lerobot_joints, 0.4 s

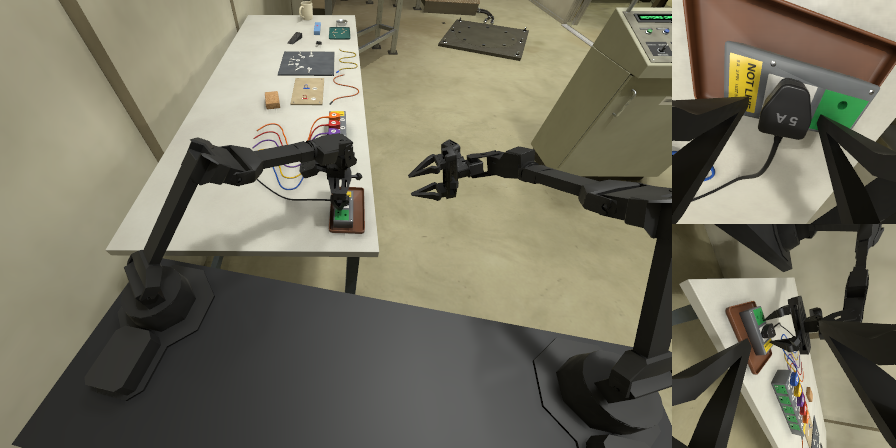R joints 25 35 82 78 74 -22, 450 -76 977, -25 92 -30, -5 29 95, 66. L joints 40 44 62 -1 76 140, 469 128 853, -1 3 -100, -99 -16 0, 66. Camera -133 15 1500, 61 12 -78, 20 -98 0
{"right_j1.pos": 25.0, "right_j2.pos": 34.6, "right_j3.pos": 82.2, "right_j4.pos": 78.4, "right_j5.pos": 73.9, "right_j6.pos": -22.3, "right_grip.pos": 100, "left_j1.pos": 40.3, "left_j2.pos": 43.6, "left_j3.pos": 61.8, "left_j4.pos": -1.0, "left_j5.pos": 76.2, "left_j6.pos": 140.0, "left_grip.pos": 100}

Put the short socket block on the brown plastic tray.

{"right_j1.pos": 25.0, "right_j2.pos": 34.6, "right_j3.pos": 82.2, "right_j4.pos": 78.4, "right_j5.pos": 73.9, "right_j6.pos": -22.3, "right_grip.pos": 100, "left_j1.pos": 40.3, "left_j2.pos": 43.5, "left_j3.pos": 61.6, "left_j4.pos": -1.1, "left_j5.pos": 77.0, "left_j6.pos": 140.0, "left_grip.pos": 100}
